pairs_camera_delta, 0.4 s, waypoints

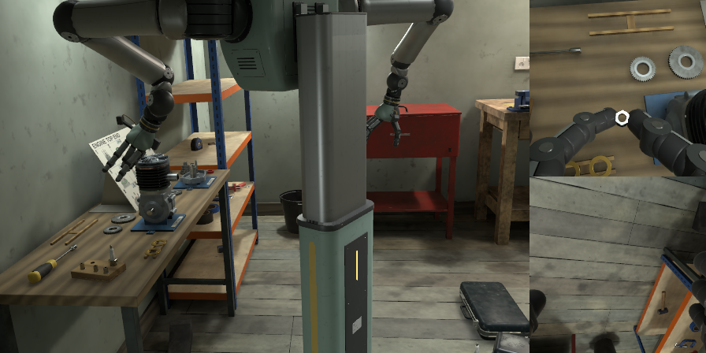R 439 -137 1871, -18 90 39, -97 -11 -21, 117, tips 0 -68 145, 23 67 147, 0 67 147, -23 67 147. L -415 -32 1489, -51 77 39, 30 -27 92, 6, tips 0 16 145, 23 -84 143, 0 -7 147, -23 -78 145. Base. Camera 596, -5 -96 -27

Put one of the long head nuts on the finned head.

R: position x=+0 y=+0 z=+0 rotation rx=+0.1 ry=+0.0 rz=+0.0 grip=+1 thumb thumb_x=+0 thumb_y=-1 thumb_z=+0 index index_x=+0 index_y=-1 index_z=+0 middle middle_x=+0 middle_y=+0 middle_z=+0 ring ring_x=+0 ring_y=-1 ring_z=+0 | L: position x=+17 y=-56 z=+68 rotation rx=+0.0 ry=+7.3 rz=+2.0 grip=-6 thumb thumb_x=+0 thumb_y=-3 thumb_z=-1 index index_x=+0 index_y=-8 index_z=-5 middle middle_x=+0 middle_y=+5 middle_z=-2 ring ring_x=+0 ring_y=-7 ring_z=-3 | base forward=+0 left=+0 turn_left=+0.0
